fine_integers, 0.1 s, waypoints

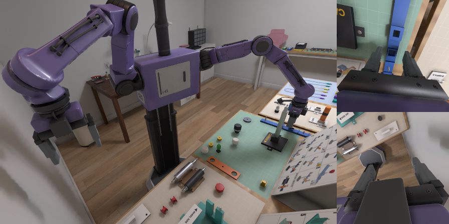R 399 -471 397, 0 0 -100, 0 -100 0, 94. L 473 579 56, 0 0 -100, -24 97 0, 51. Base. Camera 798 -388 682, -76 38 -53, 50 86 -10
39938,-47126,39714,31415,0,3,9400,47340,57858,5564,3798,-31142,-17,5145,0,0,0

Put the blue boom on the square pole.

40004,-47179,39762,31415,0,-1,9400,47340,57858,4764,3776,-31258,-18,5146,-1,-1,1
